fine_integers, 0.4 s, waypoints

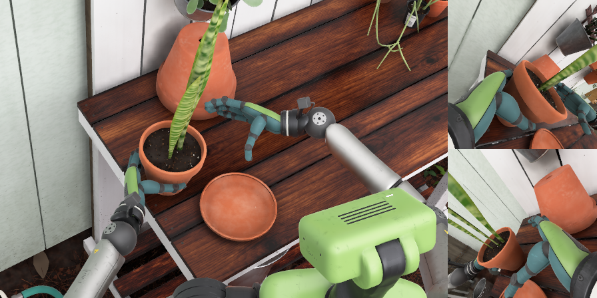R 578 173 122, -54 78 -30, 82 57 1, 96, tips 15 -37 106, 21 130 107, 4 130 108, -13 131 104, -30 123 86. L 508 295 74, 60 -78 -16, -79 -61 0, 96, tips 11 10 122, 20 -118 116, 2 -115 120, -14 -112 119, -28 -110 99. Camera -432 336 1493, 57 -10 -81, 1 -99 13
57823,17268,12225,-8910,-17171,-6579,9600,1530,-3651,10645,2104,12983,10690,381,13005,10846,-1271,13112,10446,-3023,12270,8629,50750,29480,7419,18324,-8979,15519,9600,1148,1007,12225,1979,-11821,11564,246,-11517,12046,-1374,-11163,11858,-2838,-10983,9854

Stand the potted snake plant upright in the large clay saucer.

57789,17246,12253,-8909,-17174,-6582,9600,1535,-3667,10634,2095,13025,10692,386,13024,10837,-1262,13051,10484,-3087,12428,8407,49338,28033,7195,17872,-9369,15221,9600,2158,-2503,12529,2066,-10067,12202,360,-10059,12330,-1308,-10596,12042,-2831,-11002,9862
